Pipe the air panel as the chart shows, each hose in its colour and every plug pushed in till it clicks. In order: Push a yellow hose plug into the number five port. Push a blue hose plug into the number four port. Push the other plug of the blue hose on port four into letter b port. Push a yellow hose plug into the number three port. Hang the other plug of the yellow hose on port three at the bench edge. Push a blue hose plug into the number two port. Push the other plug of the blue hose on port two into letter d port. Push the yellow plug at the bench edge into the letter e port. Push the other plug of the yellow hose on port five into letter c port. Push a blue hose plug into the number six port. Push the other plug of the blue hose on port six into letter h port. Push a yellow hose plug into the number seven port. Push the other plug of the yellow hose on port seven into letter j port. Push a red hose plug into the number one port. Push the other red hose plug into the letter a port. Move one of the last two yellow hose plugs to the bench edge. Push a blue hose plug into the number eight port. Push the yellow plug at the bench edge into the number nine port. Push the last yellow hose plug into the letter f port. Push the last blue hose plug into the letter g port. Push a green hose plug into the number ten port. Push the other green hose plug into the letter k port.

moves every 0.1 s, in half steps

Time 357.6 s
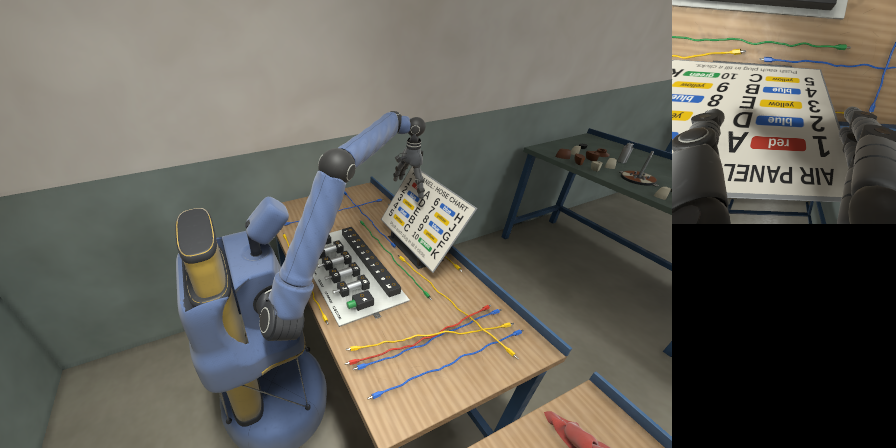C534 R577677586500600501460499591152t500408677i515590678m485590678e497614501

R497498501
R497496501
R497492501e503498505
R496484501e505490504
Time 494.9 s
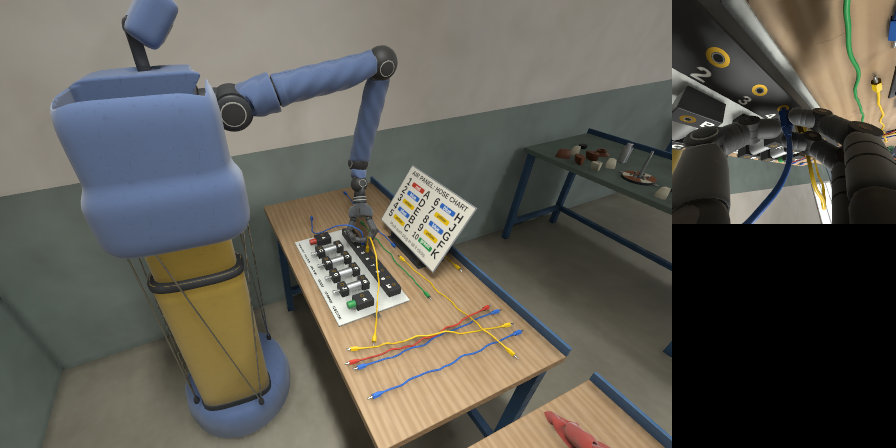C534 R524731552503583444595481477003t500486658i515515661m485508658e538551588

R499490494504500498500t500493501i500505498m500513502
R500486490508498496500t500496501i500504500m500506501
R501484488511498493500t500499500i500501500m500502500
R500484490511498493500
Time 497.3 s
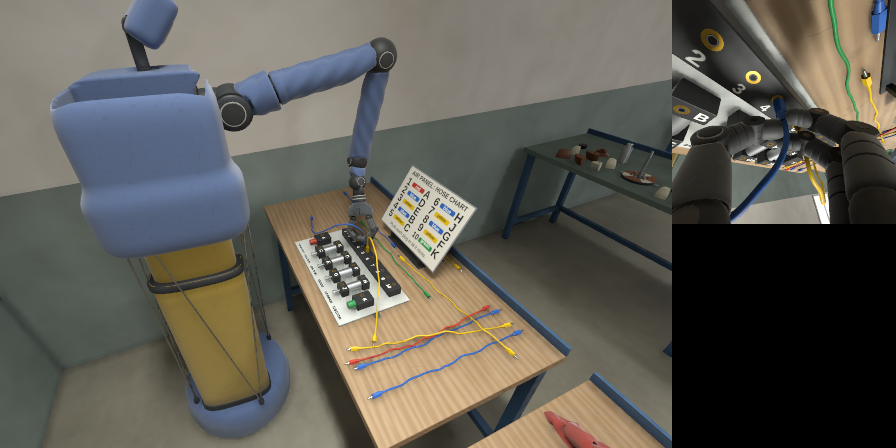C534 R525728550508586450595478477000t500492656i515511660m485500656e536545587

R496502499t500517488
R496506499m500490494
R496512499
R496518499
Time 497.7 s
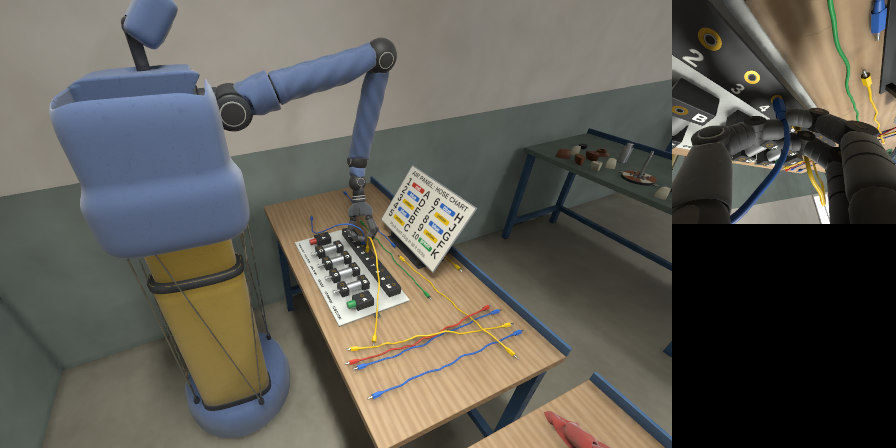C534 R525728549509586450595477477000t500493655i515510659m485500656e537545587

R496524499
R493530499
R494532501
hold
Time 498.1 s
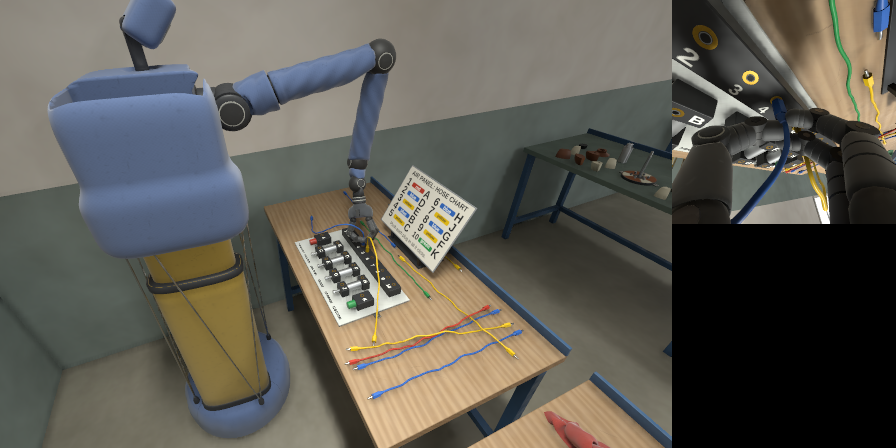C534 R525729549509587451595477477000t500494653i515510657m485500655e537547587

Rt500514492i500480493
hold
hold
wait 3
R492512504
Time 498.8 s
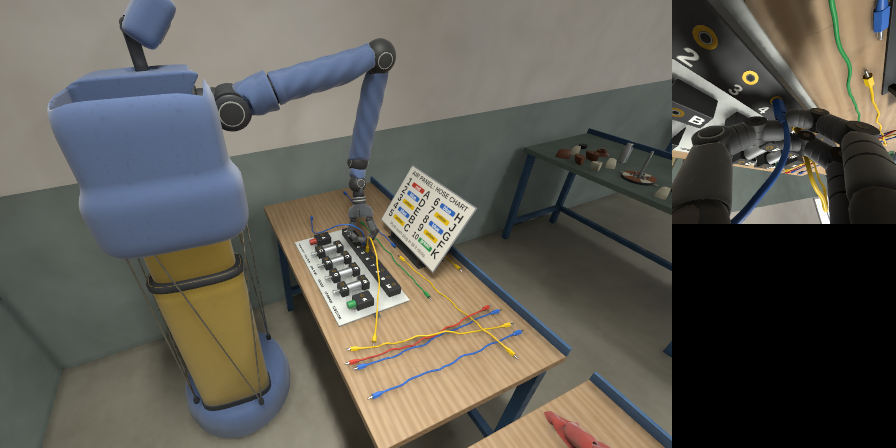C534 R525729549509587452595478477000t500494653i515510657m485500655e537546587

R489500504
R489506501
R490516500
R490524500
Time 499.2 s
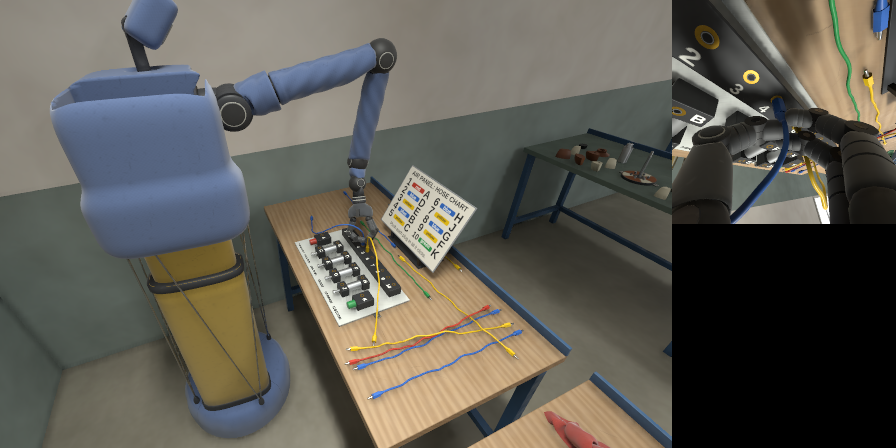C534 R525729549509587451595477477000t500493655i515510658m485501656e537546587

R490530500
hold
R493524499
R492520501
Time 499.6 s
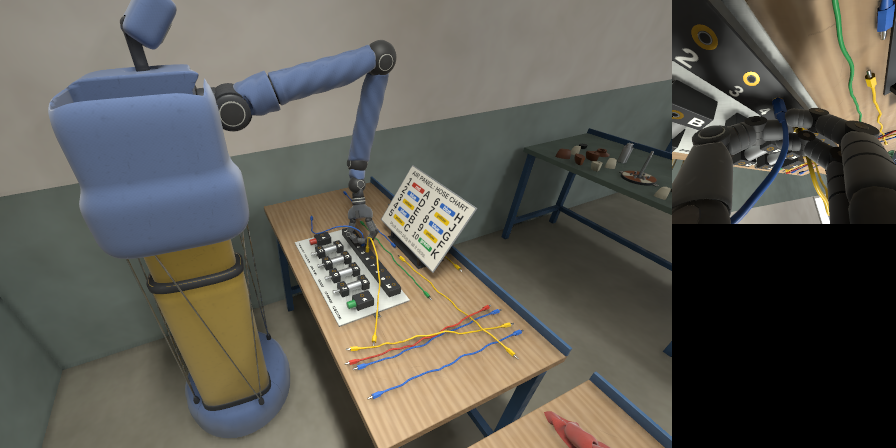C534 R525730548509587451594477477000t500494654i515510657m485501656e537547587

hold
hold
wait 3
R494508501
R496498499e505508491
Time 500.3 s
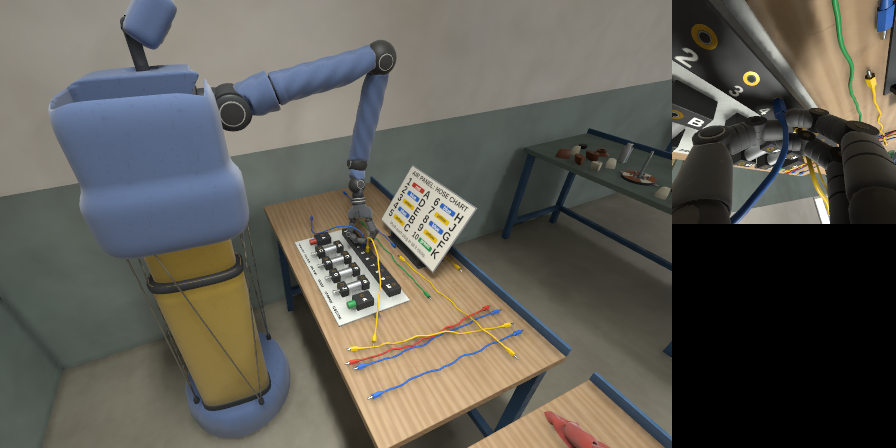C534 R525730548509587451595477476000t500493655i515510657m485500656e537547587

R497494498e503504492
R494494498
R494496498t500516488i500481490
Rm500489493
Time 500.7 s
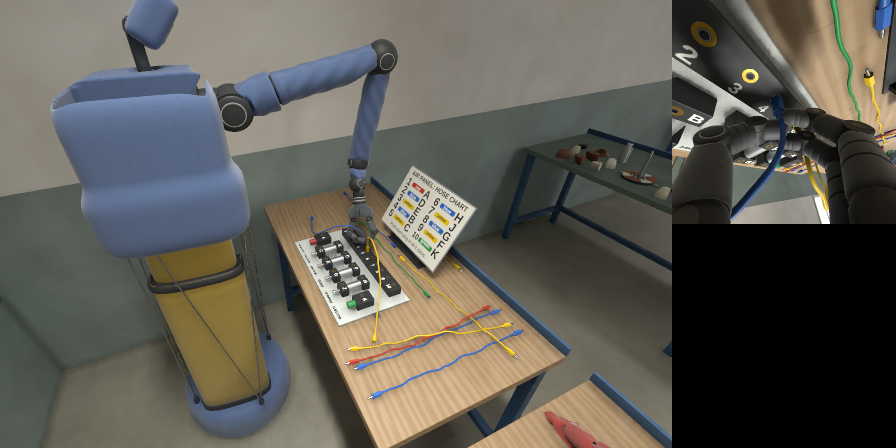C534 R525729548508587451595478477000t500494655i515506659m485501656e537546586

R493506499t500516489i500482490
R493512499m500488493
R492512501m500487493
hold
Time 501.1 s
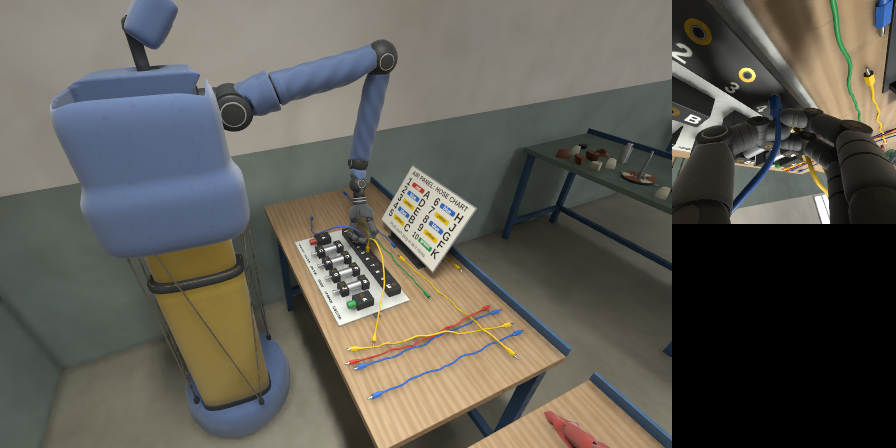C534 R526729548508586450595477477000t500496655i515504657m485502656e537547586

Ri500484492
hold
hold
hold
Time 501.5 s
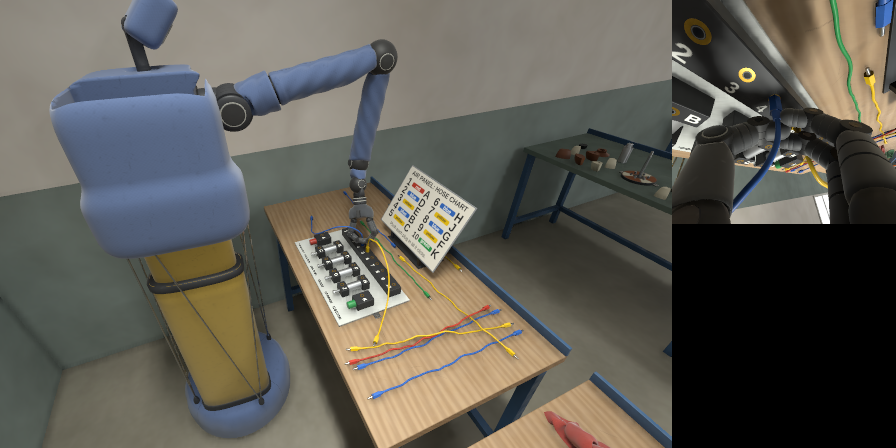C534 R526729548508587451595478476000t500496655i515504657m485502656e537547586

hold
hold
hold
Rt500508493i500490495m500493496
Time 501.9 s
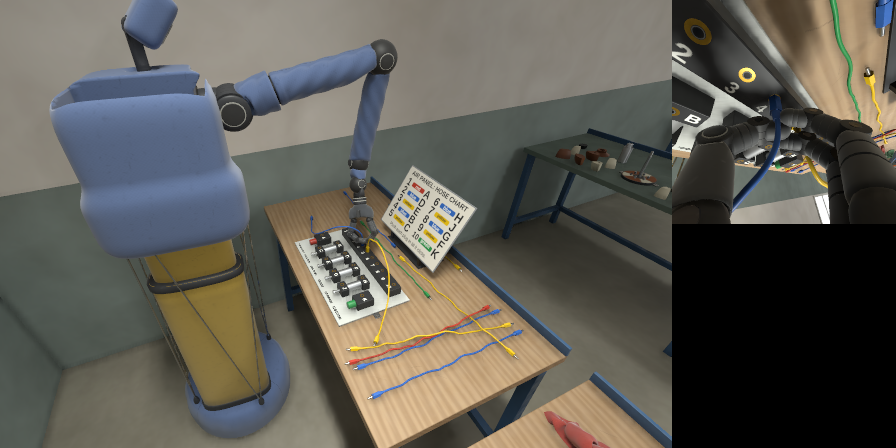C534 R526729548508587451595478476000t500496655i515504657m485502656e537547586

Rt500493501i500505500m500508501
Rt500481504i500516503m500516503
Rt500477505i500521503m500518503
Rt500479504i500520503m500522503
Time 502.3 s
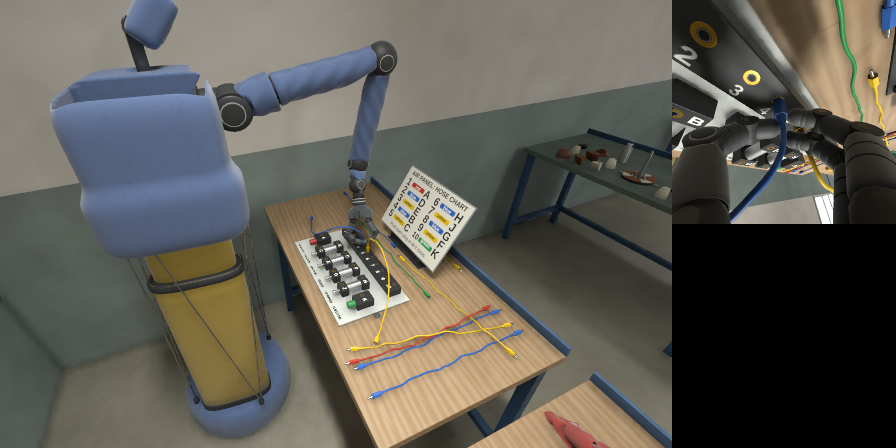C534 R525731548508587451595478477013t500480658i515517659m485514658e537548587

R498500499t500492501i500509501m500518502
Rt500499499i500502500m500514501
Rt500502499m500509501
Rm500506502
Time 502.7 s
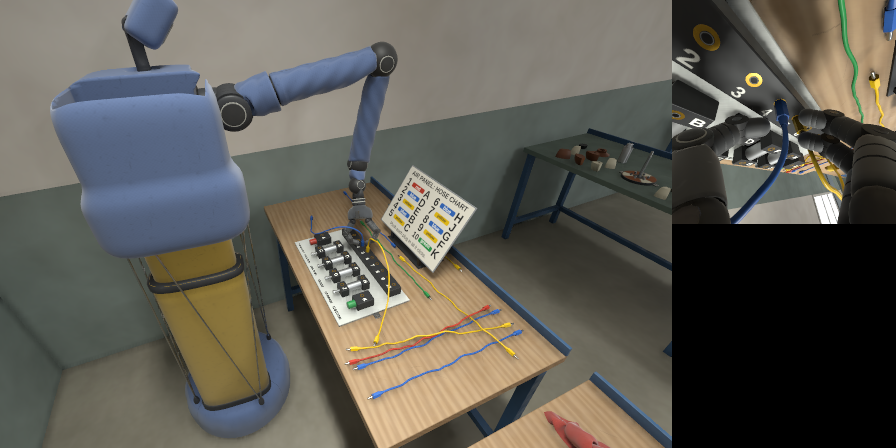C534 R524731548508586450595478477033t500473658i515526660m485530659e537548587

Rt500501500i500499500m500504502
Rm500503502
Rm500502502
Rm500501502
Rm500500502
R505488504m500500502
R507476513m500500502
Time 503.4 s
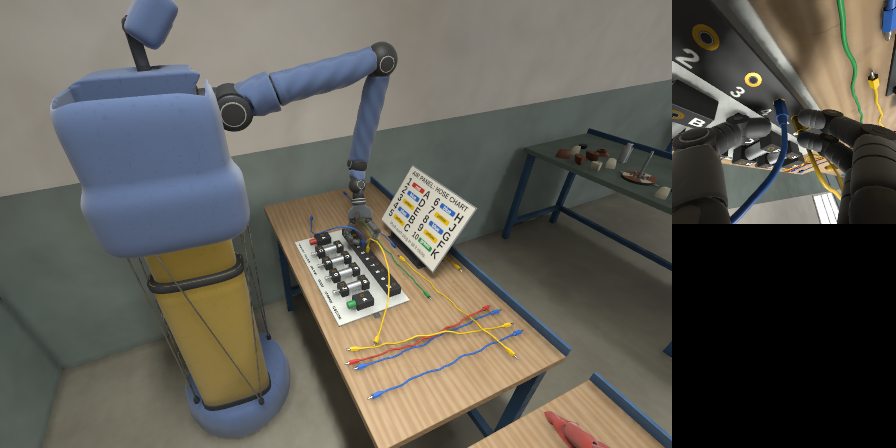C534 R525730549508586450595478477031t500473659i515525660m485528661e537548587

R511456524m500500501
R511438531m500497499
R511416531504500501500
R509402527510500503500m500497499
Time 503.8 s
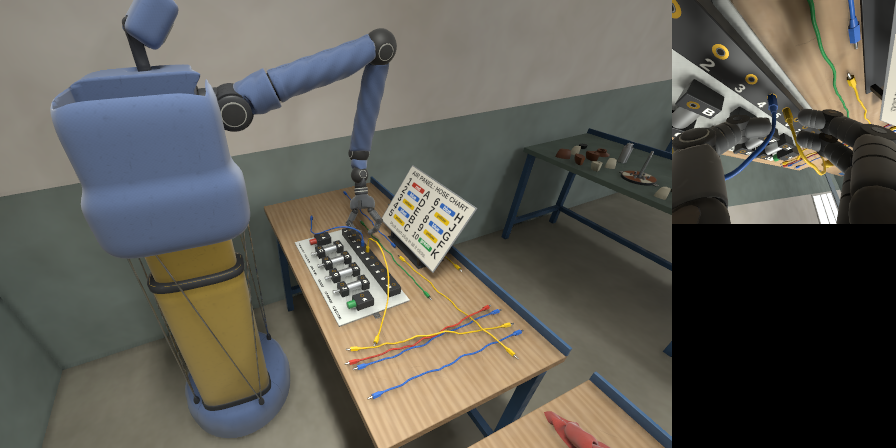C534 R527718555508587451595479477030t500473659i515525660m485526661e534535584

R507396521520502503500e464376449
R504398511528502504500
R502402501533502506500e443368443
R501402496537500508500e432370447
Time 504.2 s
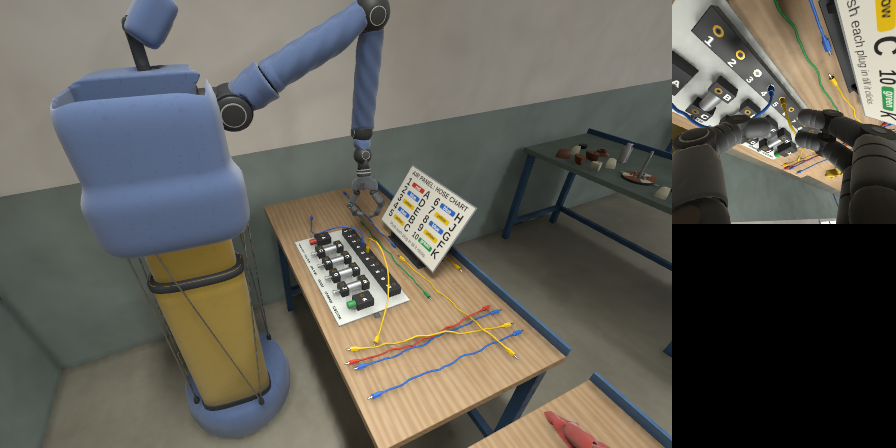C534 R529698559506594467595485474029t500474659i515525660m485525661e524507573

R501398496538500507500
R501396496539500508500
R498402493535502507500
R497414490528502507500
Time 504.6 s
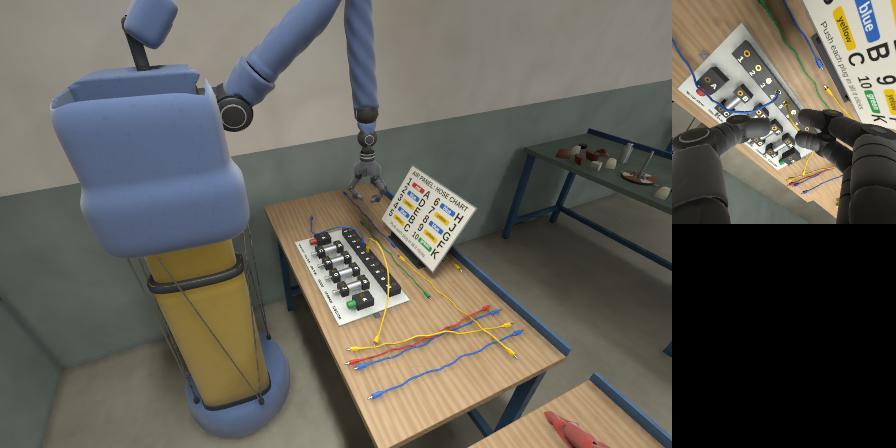C534 R529677559501600492596496472029t500474659i515525660m485525661e509482555

R501432493518502504500e451450474
R500450497509500502500e463466534
R499470502e479482550
R496486505e495498526
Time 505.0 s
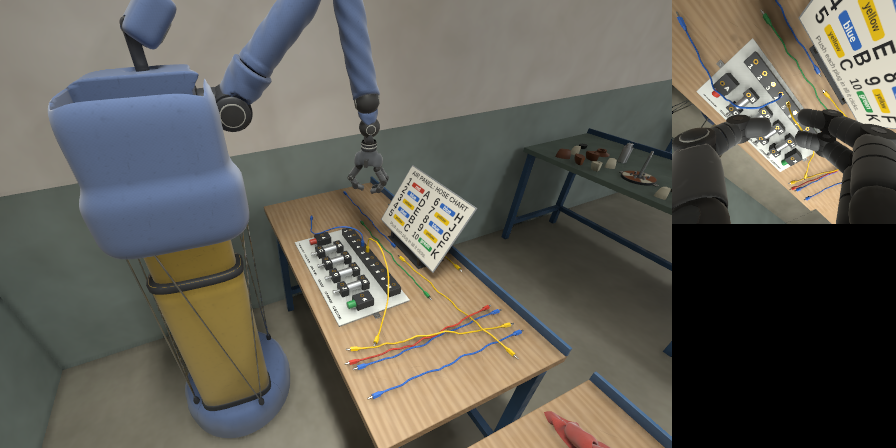C534 R529666558500600500596500471029t500474659i515525660m485525661e499473555

hold
hold
hold
hold
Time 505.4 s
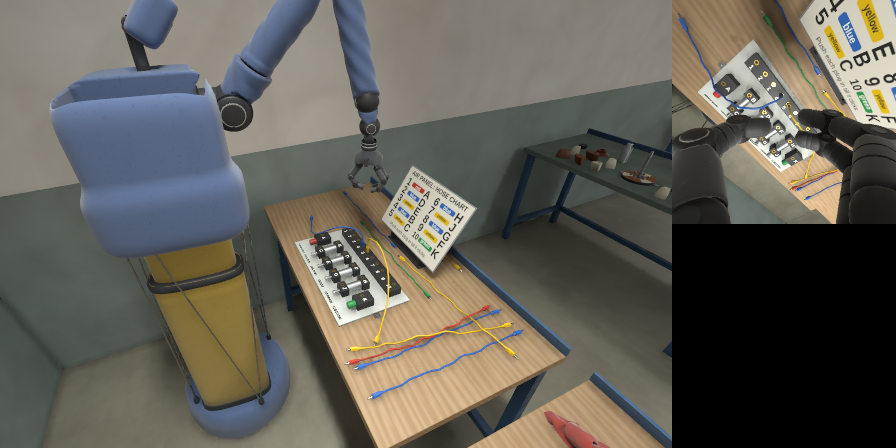C534 R529666558500600500596500471029t500474659i515525660m485525661e498472556

R498498499
B499504500
B496512500
B492521500
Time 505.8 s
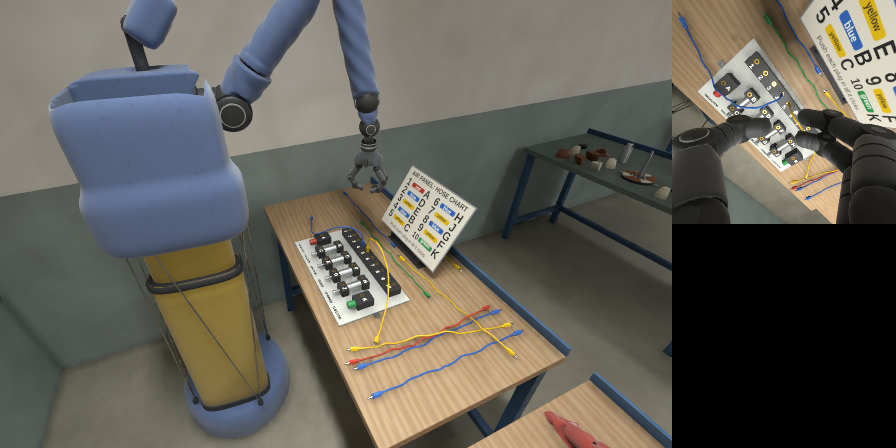C534 R528667557499600500596500471029t500474659i515525660m485525661e497472554

B488530501
B485538501
B483546500
B481552500
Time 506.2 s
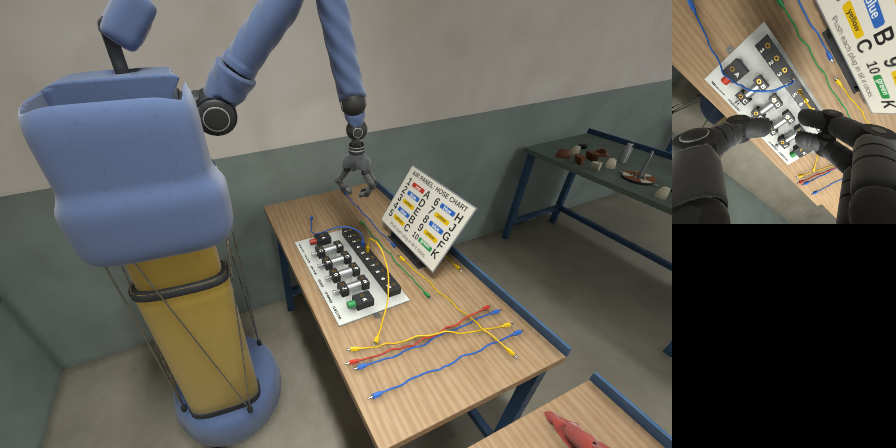C534 R514666547500600500596500471029t500474659i515525660m485525661e484472544

B478558500
B476562501
B475565501
B475567500
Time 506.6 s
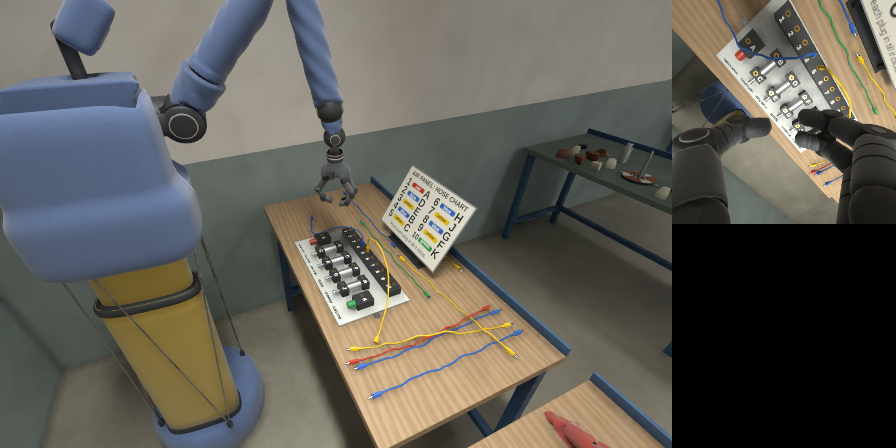C534 R494666530500600500596500472029t500474659i515525660m485525661e463472528

B474568500
B474568501
B475566501
B477563500
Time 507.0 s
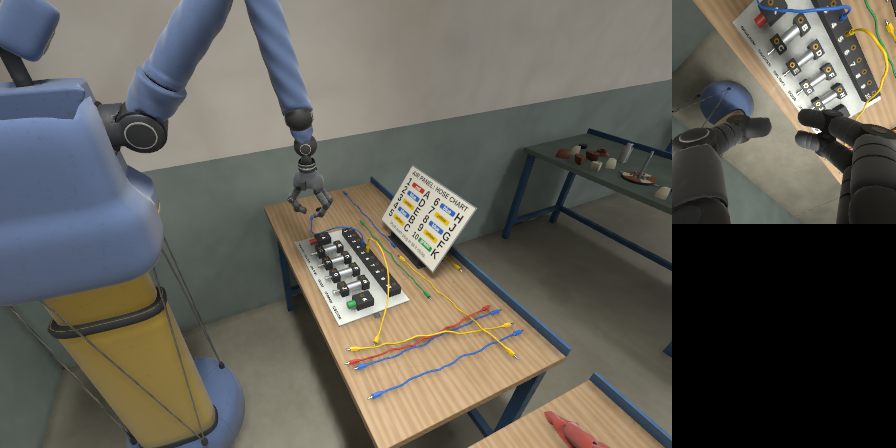C534 R470666511500600500596500472029t500474659i515525660m485525661e440472509

B478559500
B480553500
B482547500
B485539500
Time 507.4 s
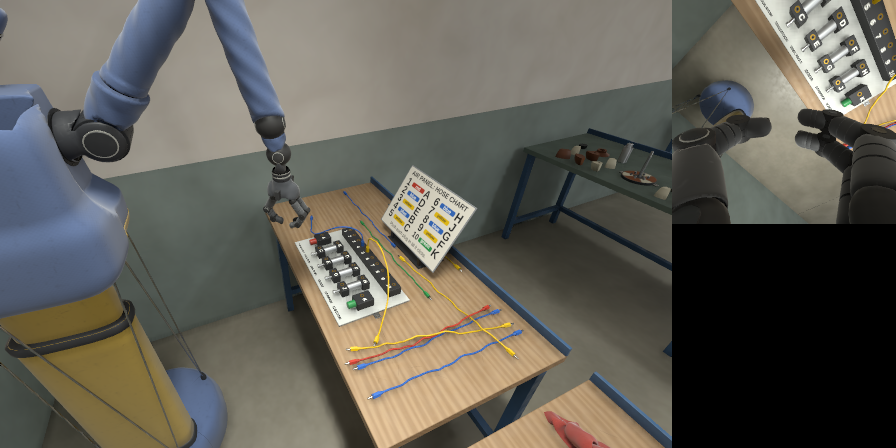C534 R452666496500600500596500472029t500474659i515525660m485525661e422473494

B488532501
B491523501
B494514500
hold
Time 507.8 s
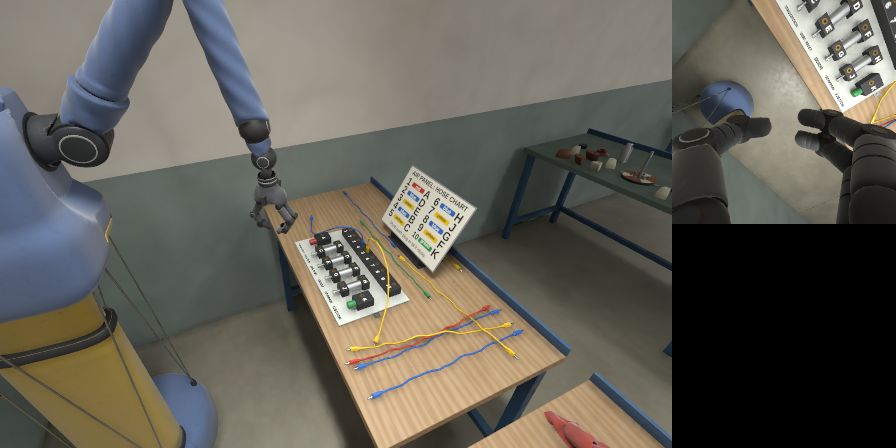C534 R444666490500600500596500472029t500474659i515525660m485525661e414473488

hold
hold
hold
hold
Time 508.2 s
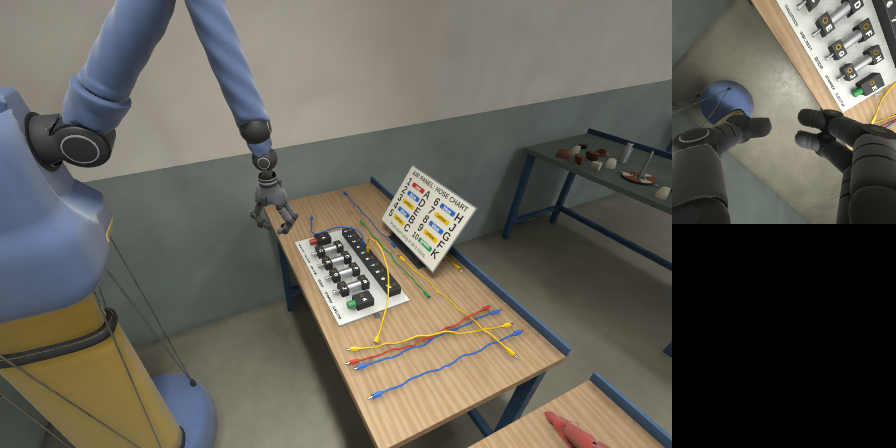C534 R444667490500600500596500472029t500474659i515525660m485525661e413473487

hold
hold
hold
hold
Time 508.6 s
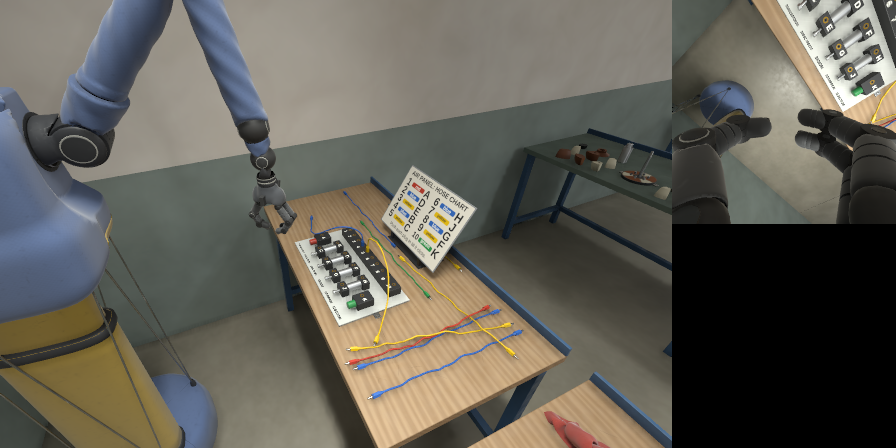C534 R443666489500600500596500472029t500474659i515525660m485525661e413472487

R500490516500506500500
R501482534500514500500
R505482555500530500500
R506490569500548500500
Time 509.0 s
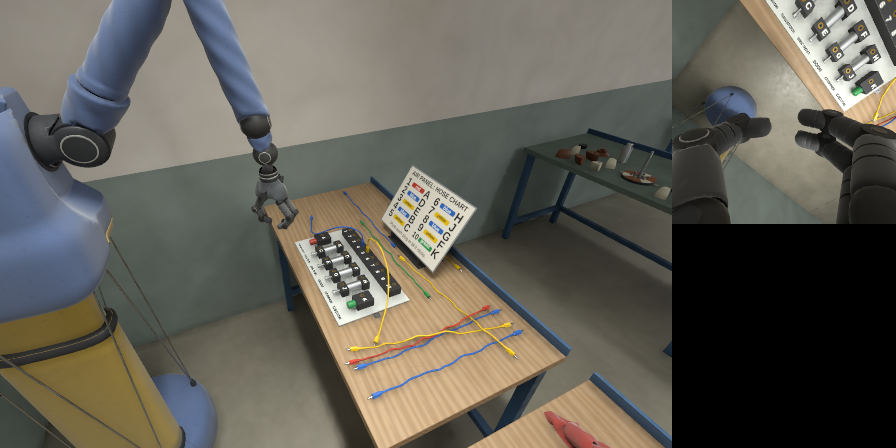C534 R444664496500600500592500461029t500474659i515525660m485525661e411471489

R509496581501564498500
R512500588501576498500
R512502588500582500500
R511502583500586500500
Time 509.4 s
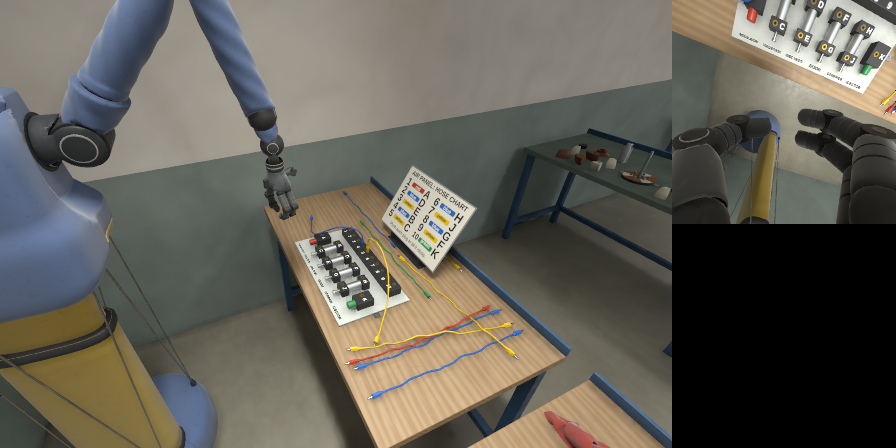C534 R447664513499600500561500421029t500474659i515525660m485525661e413473492

R510502577500588497500
R508504573500588497500
R508504573501588498500
R508504570501590498500
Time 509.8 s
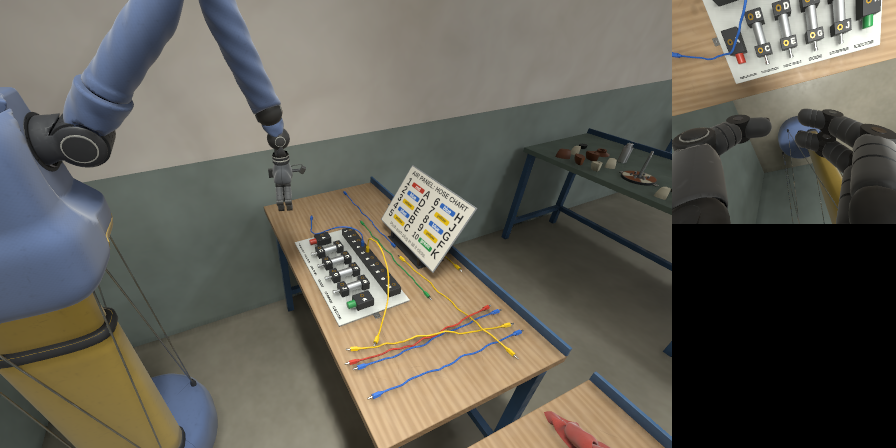C534 R449665530500600499502499400029t500474659i515525660m485525661e417477493

R508506570501592498500
R509506569501592498500
R508506567501592498500
R509504566500594497500
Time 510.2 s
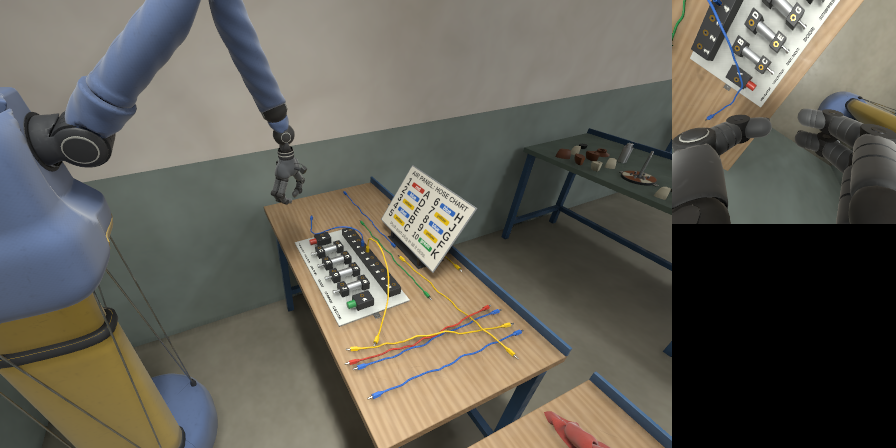C534 R451667544499600500440500420029t500474659i515525660m485525661e424484493

R506506566500596497500
R508506567501598498500
R508508567501598498500
R508508567501598498500
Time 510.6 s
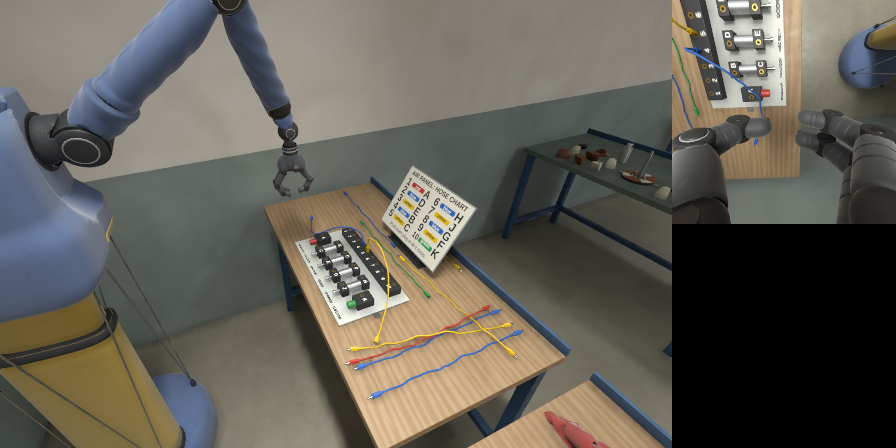C534 R453668559500600500402500478029t500474659i515525660m485525661e431493493

R508506567501596498500
R508506567501596498500
R508508567500596497500
R508508567498596499500
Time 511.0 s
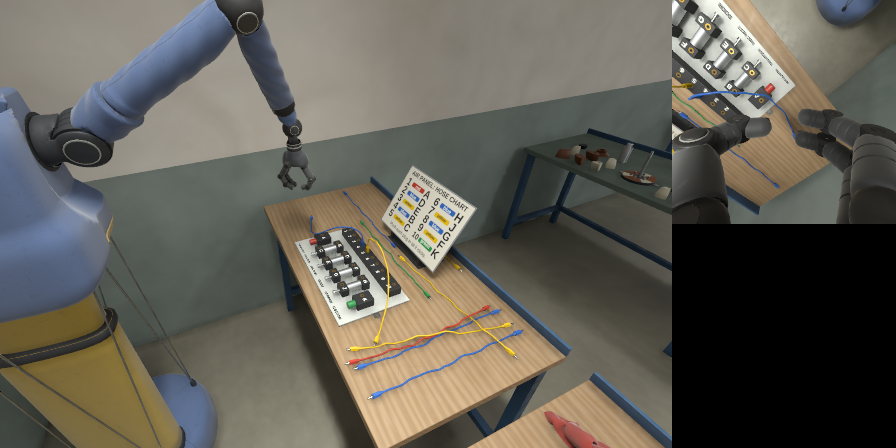C534 R455670573500600500411500546029t500474659i515525660m485525661e439505496

R508508570501598498500
R510508571501598498500
R508510573501598498500
R509510576501596498500
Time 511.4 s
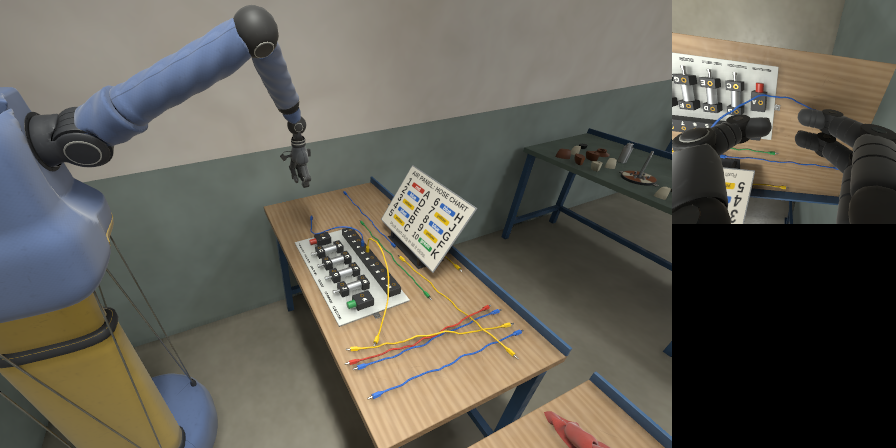C534 R458673589499600500462500593029t500474659i515525660m485525661e446519500

R509510579500596497500
R509512581500596497500
R510514587500594497500
R511514593501592498500
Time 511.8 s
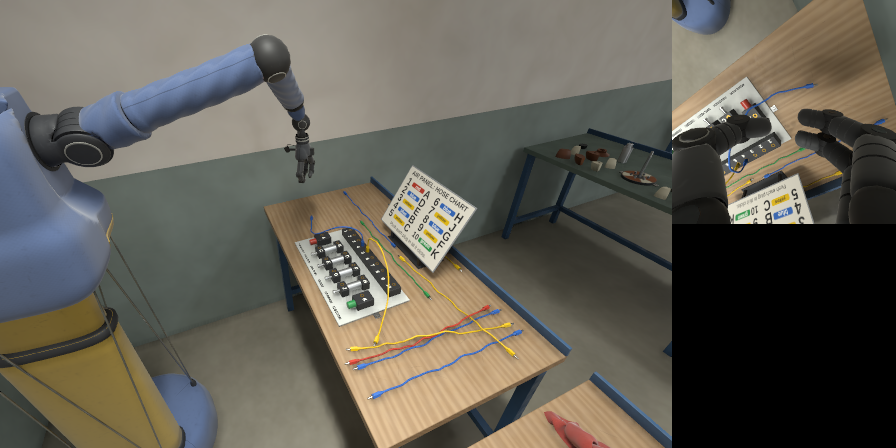C534 R460675604499600499522501598029t500474659i515525660m485525661e451536509

R511516593502584497500
R511516583501570496500
R509514569500552497500
R506512551501530498500
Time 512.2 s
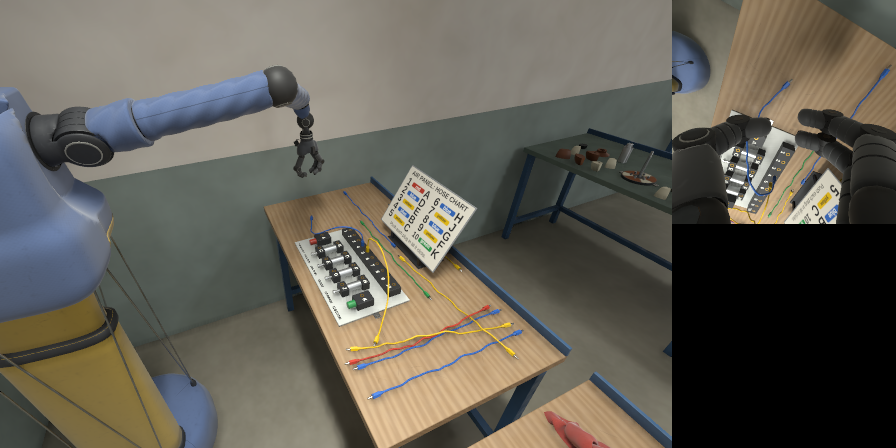C534 R463680624499600499574501568029t500474659i515525660m485525661e452557521

R503510535501514498500
R500504516
hold
hold
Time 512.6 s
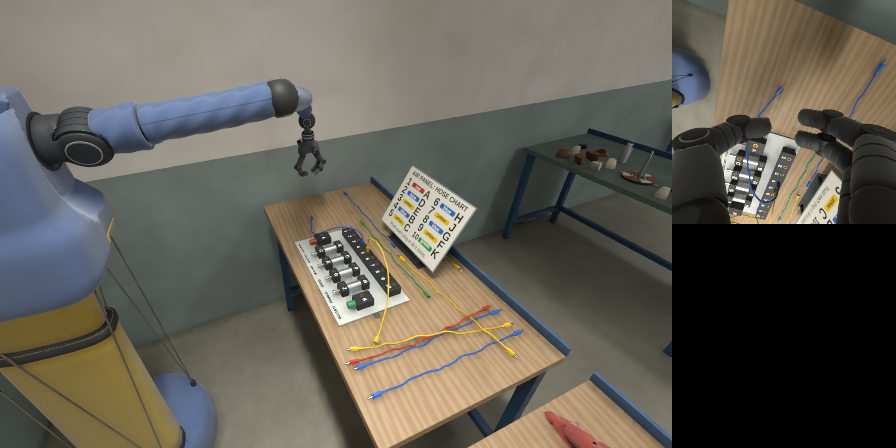C534 R463681629499600500578501563029t500474659i515525660m485525661e452564524

hold
hold
hold
R498496496
R499494494
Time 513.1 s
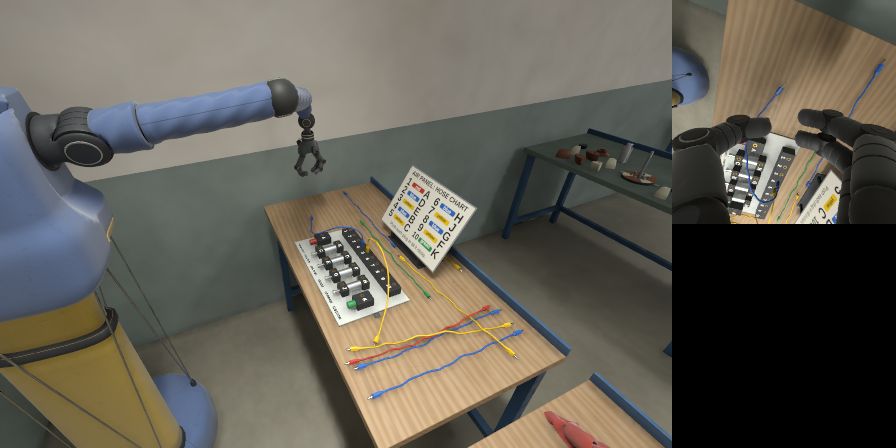C534 R463682629500600500578501563029t500474659i515525660m485525661e452564525

hold
hold
hold
B498500500
